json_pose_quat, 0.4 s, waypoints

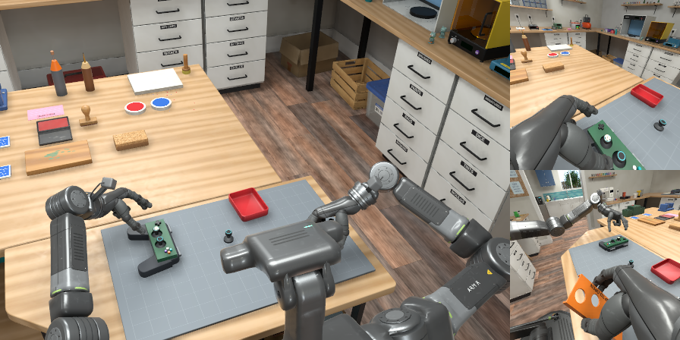R 354 -270 1001, -47 47 -74, 71 70 0, 51, tips 14 14 124, 24 81 125, 6 81 125, -10 43 56, -22 42 51. L 680 59 965, -27 -58 -77, -91 42 0, 79, tips 15 -2 125, 24 -94 128, 6 -98 125, -10 -40 66, -21 -39 60. Base. Camera -254 264 1841, 69 -39 -61, -47 -88 3
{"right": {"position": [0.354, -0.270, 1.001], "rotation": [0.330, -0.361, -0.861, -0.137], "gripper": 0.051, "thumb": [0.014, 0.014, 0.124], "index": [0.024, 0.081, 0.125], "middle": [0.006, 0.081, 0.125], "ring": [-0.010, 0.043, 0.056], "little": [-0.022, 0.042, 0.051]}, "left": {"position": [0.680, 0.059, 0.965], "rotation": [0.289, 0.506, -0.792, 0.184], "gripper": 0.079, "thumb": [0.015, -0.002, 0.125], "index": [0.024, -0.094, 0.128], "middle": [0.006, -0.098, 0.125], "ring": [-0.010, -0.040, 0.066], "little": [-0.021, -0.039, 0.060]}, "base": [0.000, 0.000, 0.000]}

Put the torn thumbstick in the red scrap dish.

{"right": {"rotation": [0.330, -0.359, -0.862, -0.137], "gripper": 0.037, "thumb": [0.016, 0.032, 0.121], "index": [0.023, 0.071, 0.124], "middle": [0.007, 0.071, 0.124], "ring": [-0.010, 0.043, 0.055], "little": [-0.021, 0.042, 0.051]}, "left": {"position": [0.677, 0.052, 0.960], "gripper": 0.048, "thumb": [0.015, -0.020, 0.125], "index": [0.024, -0.082, 0.126], "middle": [0.006, -0.079, 0.126], "ring": [-0.010, -0.041, 0.066]}}
